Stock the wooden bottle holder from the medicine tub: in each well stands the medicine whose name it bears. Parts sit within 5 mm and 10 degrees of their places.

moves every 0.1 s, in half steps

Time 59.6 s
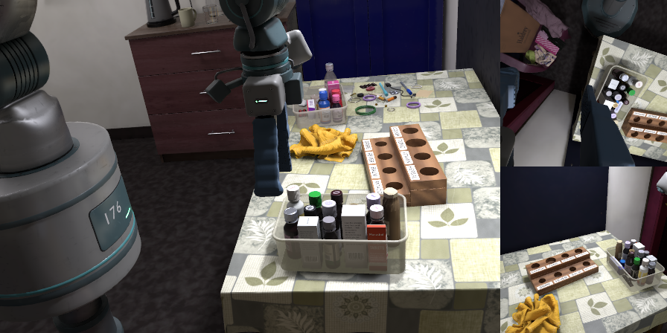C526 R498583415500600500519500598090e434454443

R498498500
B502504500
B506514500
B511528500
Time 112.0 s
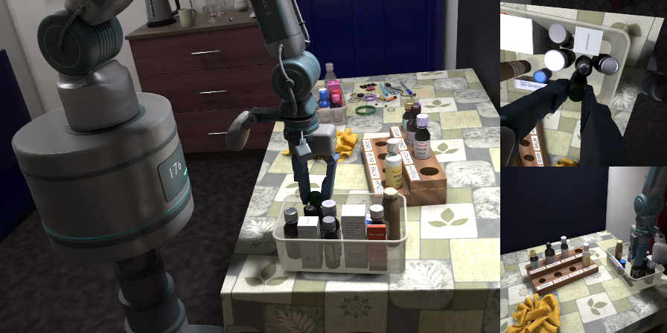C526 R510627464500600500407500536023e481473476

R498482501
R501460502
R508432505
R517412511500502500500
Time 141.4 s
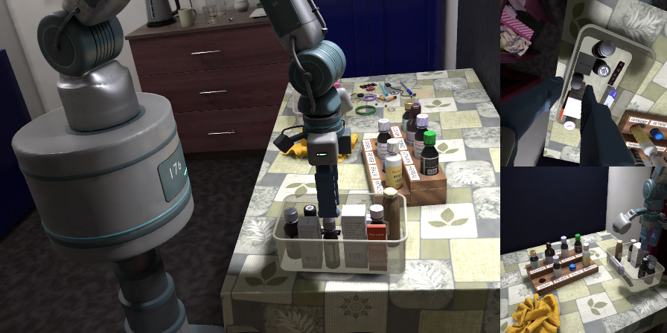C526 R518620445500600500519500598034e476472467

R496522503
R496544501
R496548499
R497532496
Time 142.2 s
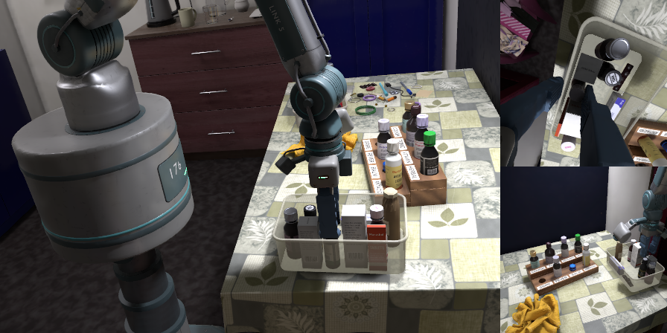C526 R517630444500600500519500598034e481479464

R498498502500500500485
hold
hold
hold
hold
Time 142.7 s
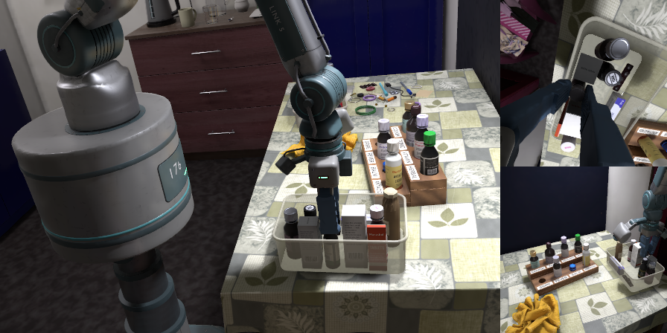C526 R517630444500600500519500598022e481480464

R498496502498500500497
hold
hold
hold
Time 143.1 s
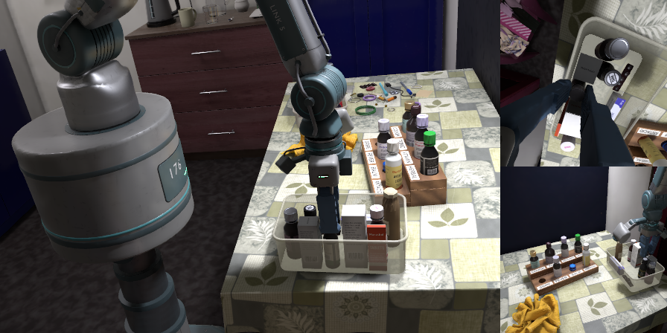C526 R517630444500600500519500598022e481479465

R498480500
R498460500
R498430502
R498408502
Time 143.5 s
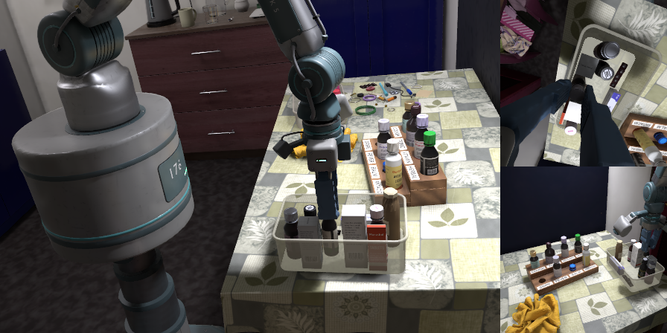C526 R517620444500600500519500598022e477474466

R499392504
R499390504
R502392508
R505400515
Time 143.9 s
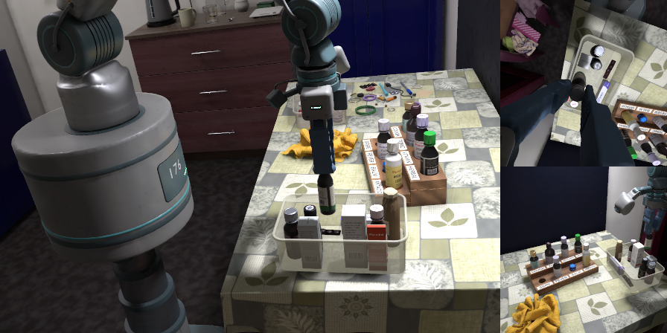C526 R517597445500600499519500598022e465460473

R515424536
R526450558
R534476581
R541492594
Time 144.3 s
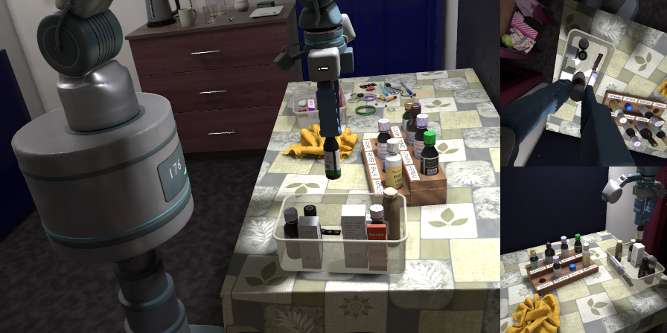C526 R523588458500600499519501598022e462455481

R542498602502500500500
R544500601
R542500602
R543502604
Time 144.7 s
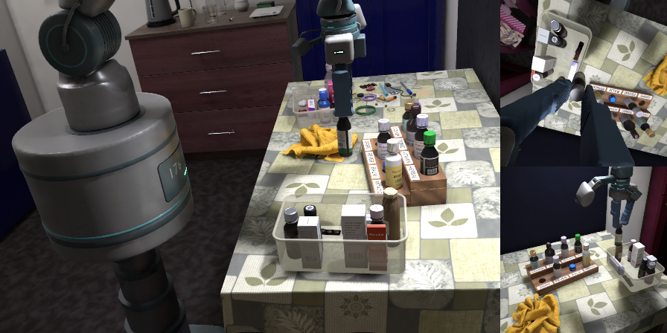C526 R533589479500600499519501598022e466456491

R545500603
R544502601
R544502599
R544500601
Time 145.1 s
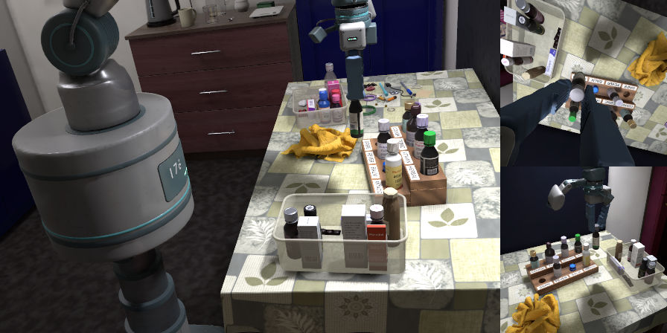C526 R543589501500600499519501598022e472460501

R542500602
R542500602
R542500600
R544500599
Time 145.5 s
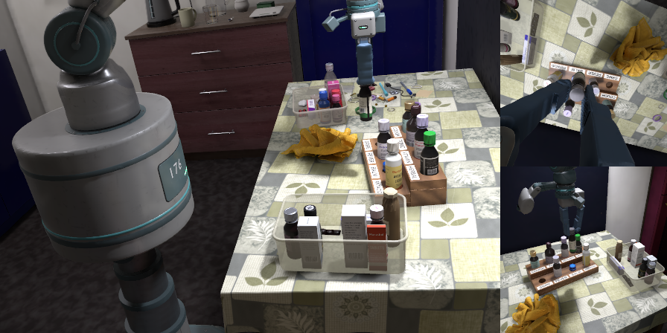C526 R553590522500600499519501598022e478465512

R544502597
R541508594
R535526583
R528548570
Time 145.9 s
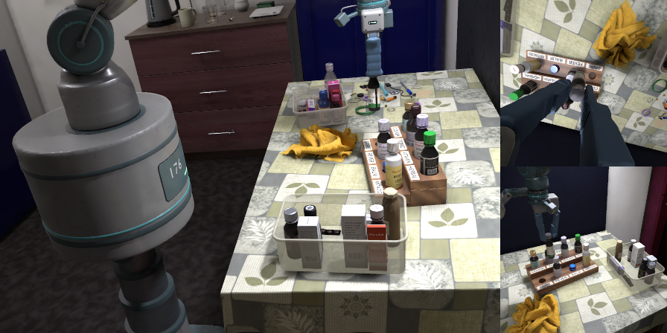C526 R562594542500600499519501598022e484474522

R523572555
R519588543
R512592532
R509584523
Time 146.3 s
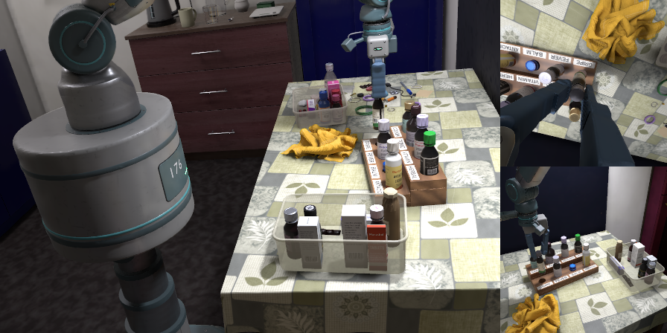C526 R566613551499600500519501598022e492488529

R504562511
R500538502
R498512498
hold
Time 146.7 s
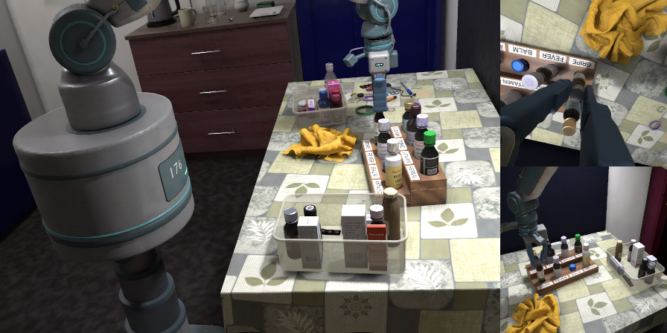C526 R566620552500600500519500598022e495495531

R498496498
hold
hold
hold
R497496496
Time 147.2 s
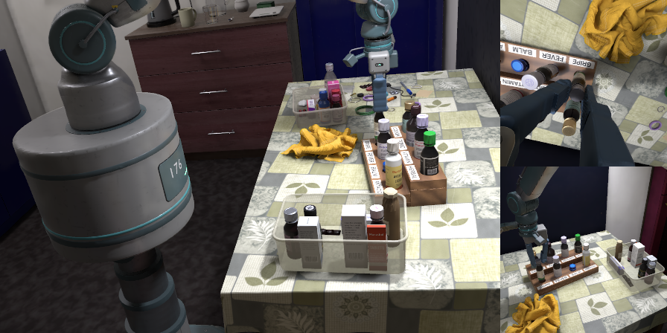C526 R566620552500600500519500598022e495495531

R497496494
hold
hold
hold
R498502500
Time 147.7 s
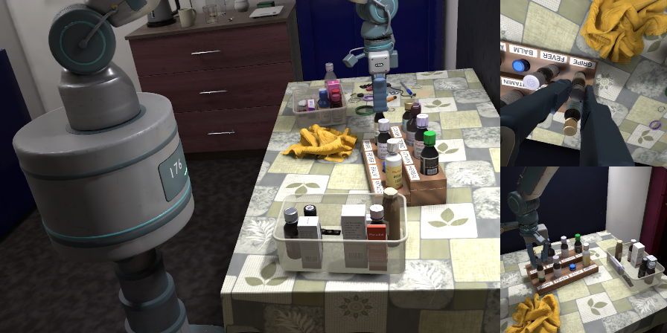C526 R566620551500600500519500598022e495495530

R500510500
R500522498
R498528498
R498526498
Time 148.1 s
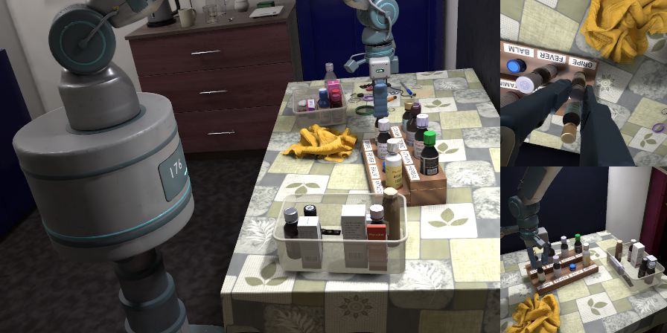C526 R567625551500600500519500598022e497498531

R498518498
R498508498
hold
hold
R498498498500500500515
